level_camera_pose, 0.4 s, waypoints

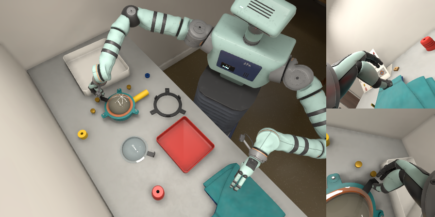R -315 883 564, 19 98 -8, -91 20 37, 20, tips 13 23 104, 18 55 105, 3 56 105. L 282 811 129, -33 83 -44, 50 55 67, 50, tips 13 -8 104, 18 -70 106, 3 -71 105. Base. Camera 979, 1 88 48, 100 -1 0
R421721391519598492409520537020t500500500i500500500m500500500 L570703282467583456550555567050t500500500i500500500m500500500 B500500500

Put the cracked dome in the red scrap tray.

R421726391518598493409520536020i499499500 L570703282467584456551555567050t500501501 B501500500
